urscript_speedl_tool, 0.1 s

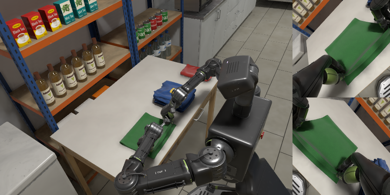R 48 1007 959, 20 98 -8, -90 22 37, 0, tips 16 39 125, 22 53 126, 5 52 125, -12 47 121, -28 49 110. L -73 1008 762, 15 98 -14, 72 -20 -67, 0, tips 14 -45 124, 22 -55 126, 1 -50 126, -13 -47 122, -28 -49 110. Base. Camera 1872, -6 64 77, 100 10 0

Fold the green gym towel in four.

speedl(in_tool([-0.005, -0.002, 0.000, 0.00, 0.00, 0.00]), a=5) # right
rq_move(255) # right
set_thumb([-0.012, -0.106, 0.058]) # right
set_index([0.010, 0.082, 0.032]) # right
set_middle([-0.005, 0.060, 0.017]) # right
set_ring([-0.005, 0.040, 0.005]) # right
set_little([-0.010, 0.045, 0.005]) # right
speedl(in_tool([0.000, 0.000, 0.000, 0.00, 0.00, 0.00]), a=5) # left
rq_move(255) # left
set_thumb([-0.015, 0.113, 0.060]) # left
set_index([0.010, -0.082, 0.031]) # left
set_middle([-0.007, -0.064, 0.020]) # left
set_ring([0.000, -0.055, 0.005]) # left
set_little([-0.005, -0.045, 0.005]) # left
set_base([0.000, 0.000, 0.00])
